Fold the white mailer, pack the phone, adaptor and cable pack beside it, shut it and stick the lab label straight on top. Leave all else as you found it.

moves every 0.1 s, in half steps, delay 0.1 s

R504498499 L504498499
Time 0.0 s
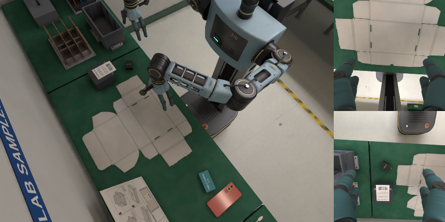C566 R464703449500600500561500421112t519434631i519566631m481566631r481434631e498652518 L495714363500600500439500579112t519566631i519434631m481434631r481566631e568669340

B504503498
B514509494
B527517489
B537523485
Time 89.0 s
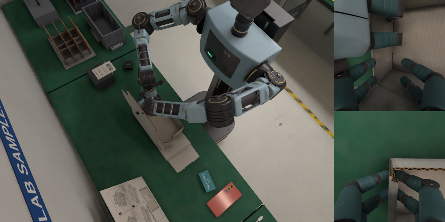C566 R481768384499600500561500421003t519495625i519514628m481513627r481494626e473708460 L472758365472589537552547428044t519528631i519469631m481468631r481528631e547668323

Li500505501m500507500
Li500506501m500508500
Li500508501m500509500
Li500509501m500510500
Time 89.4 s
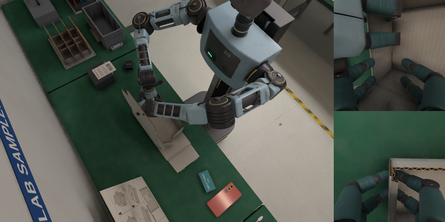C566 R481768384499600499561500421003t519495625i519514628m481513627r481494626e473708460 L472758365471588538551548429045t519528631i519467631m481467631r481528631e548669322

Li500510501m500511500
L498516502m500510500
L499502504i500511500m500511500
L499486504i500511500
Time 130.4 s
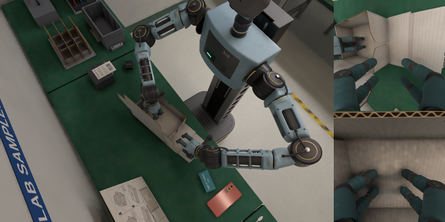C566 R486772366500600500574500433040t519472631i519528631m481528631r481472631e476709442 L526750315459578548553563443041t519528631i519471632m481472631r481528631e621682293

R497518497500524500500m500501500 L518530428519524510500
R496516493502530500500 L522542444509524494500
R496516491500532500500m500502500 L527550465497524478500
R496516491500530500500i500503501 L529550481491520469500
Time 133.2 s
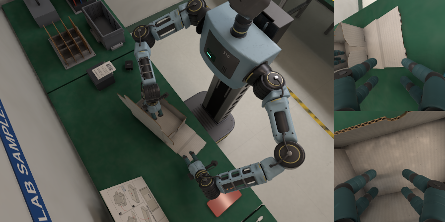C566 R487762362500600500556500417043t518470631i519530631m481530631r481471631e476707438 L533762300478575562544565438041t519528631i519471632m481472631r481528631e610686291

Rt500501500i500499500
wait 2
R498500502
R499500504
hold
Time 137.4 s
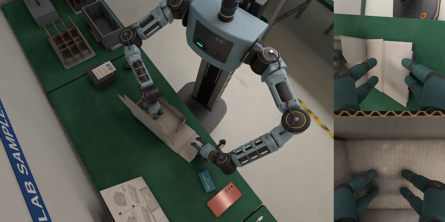C566 R486772366500600500575500433041t519471631i519528631m481528631r481471631e459710438 L544765319463576554559564450041t519528631i519471632m481472631r481538632e623687323

Rr500501501 L481456517r500484498
L476452522r500481498
L473454527r500479497
Rm500501501 L470458529r500477497
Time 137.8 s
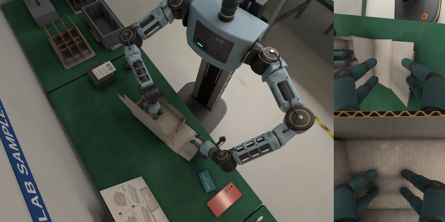C566 R486772366500600500574500433041t519471631i519528631m481528631r481471631e459710438 L543758321463576553560563450041t519528631i519471632m481472631r481540632e624685323

L470466529r500475496
R499516504 L473478525r500476496
L494498508r500482497
L519512483r500500501
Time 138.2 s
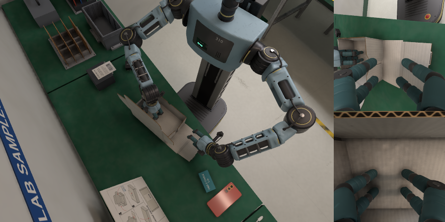C566 R485772367500600500574500433041t519472631i519529631m481529631r481472631e459710438 L538753324464576554559563450041t519528631i519471632m481472631r481518628e624683323

Rt500500501 L543530464r500511503
L549546456r500513503
Ri500499501 L535562457493496504500r500510502
Rt499500500m500499500r500499500 L515574466485490506500e502516502
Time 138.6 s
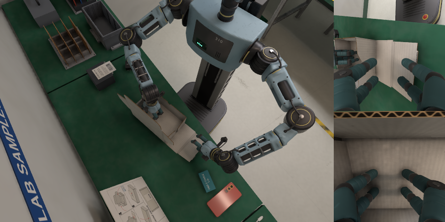C566 R485772367500600500574500433040t519472631i519529631m481529631r481472631e459710438 L545758319463575555558565451041t519528631i519471632m481472631r481525631e625685324

Rt499500500 L493564479479486509500e500510500
Ri500499500 L478544493477486509500r500501500e504504501
L467522510
L462502523
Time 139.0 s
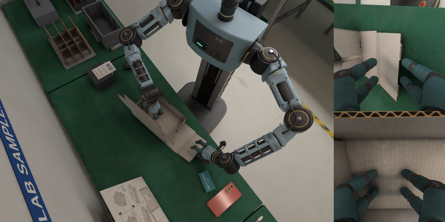C566 R486772367500600500574500433040t518472631i519528631m481528631r481472631e459710438 L544768315456578544558562448041t519528631i519471632m481472631r481528631e626687324

Rt500499500 L460474532497498503500
L457446536
L459424536500500502500
L461414536503500503500
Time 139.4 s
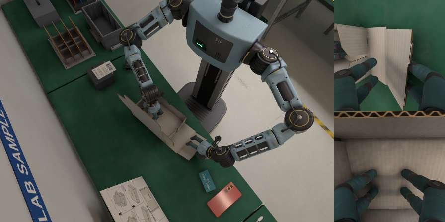C566 R486772367500600500574500433040t518471631i519528631m481528631r481471631e459711438 L538763320454579541558562447042t519529631i519471632m481472631r481529631e625686324

Rt500500501m500500501 L459414536
L454420541503500503500
Ri500500501 L445428547503500503500
L441438555503500503500
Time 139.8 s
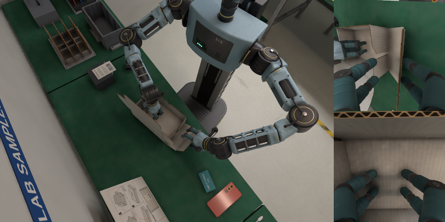C566 R486772367500600500574500433040t518472631i519528631m481528631r481472631e459711438 L531749326453577542558563448042t519529631i519471632m481472631r481529631e625681324

L434450560505500503500
L430460563505500503500t500499500
L427472566505500505500t500498499r500498499e444480490
L434484560e447484492
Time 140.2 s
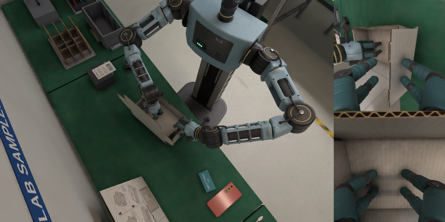C566 R486772367500600500574500433040t518472631i519528631m481528631r481472631e459711438 L520741335452576544557565449042t519529631i519471632m481472631r481529631e620678322

L476492522
L526502478
L563514445500500502500
Rt500499500 L579526431r500500501
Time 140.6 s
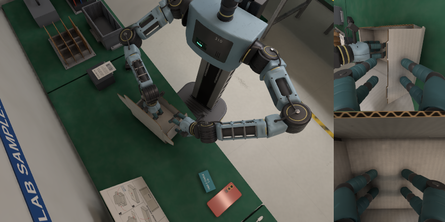C566 R486772367500600500574500433040t518472631i519528631m481529631r481472631e459710438 L517740338450575544556566450040t519527630i519471632m481472631r481527630e616676322

L581542430r500501501
L577546431t499501501
L574522436t500501501
Rm500501500 L566490440
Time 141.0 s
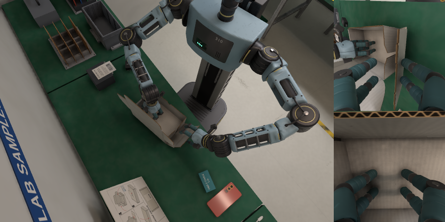C566 R486772367500600500574500433040t518472631i519528631m481528631r481472631e459710438 L530746326450574545555567450041t518528631i519471632m481472631r481528631e626681324

L546478459
Ri500501500 L524484478
Rr500500501
hold
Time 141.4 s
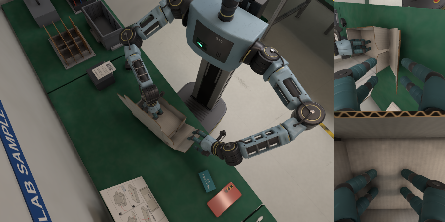C566 R486772367500600500574500433040t518472631i519528631m481528631r481472631e459710438 L538744319450574545555567450041t519528631i519471632m481472631r481528631e632681326

hold
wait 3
L498502500
hold
Rr500499500
